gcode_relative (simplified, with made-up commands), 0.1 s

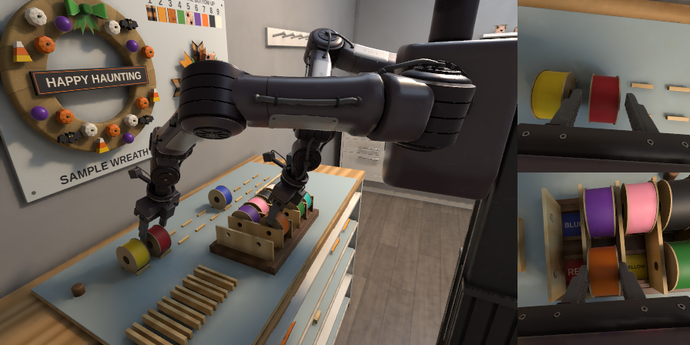R 396 83 121, 42 0 -91, 0 -100 0, 40. L 685 260 96, 42 0 -91, 0 -100 0, 60. Base. Camera 72 709 527, 47 -80 -37, -87 -50 -3

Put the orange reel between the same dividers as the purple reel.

T1 G91 G1 X-0.5 Y-0.5 Z-1.1 A0.1 B0.0 C-0.5 S55.1
T2 G91 G1 X-0.5 Y-0.1 Z-0.9 A0.0 B0.0 C0.0 S20.1
